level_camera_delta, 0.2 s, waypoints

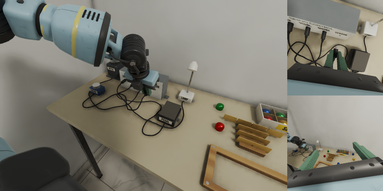R 393 13 -119, 13 7 99, 98 -18 -12, 110. L 13 319 431, 20 92 35, 87 0 -49, 13. Base. Head 33 38. Camera 1241, 0 62 79, 100 0 0

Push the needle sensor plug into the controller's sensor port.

R499500500500500500500 L515515518501501500487 B500500500
